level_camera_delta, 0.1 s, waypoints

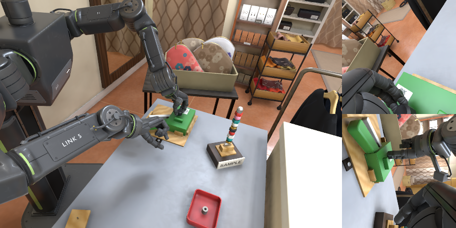R 13 466 445, 65 75 -14, 36 -14 92, 13, tips 12 21 105, 13 58 106, 6 36 62, -8 34 55, -18 33 50. L 74 525 673, -1 100 0, -69 0 -72, 18, tips 13 -24 104, 20 -56 105, 5 -54 105, -8 -36 47, -18 -35 43. Base. Camera 585, 5 63 78, 100 -8 0

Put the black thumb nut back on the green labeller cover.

R500501500500500500499t500500500i501500499m500500500r500500500l501500499 L500501500499553501485t503483495i498510497m500505498r500500500l501501501 B500500500
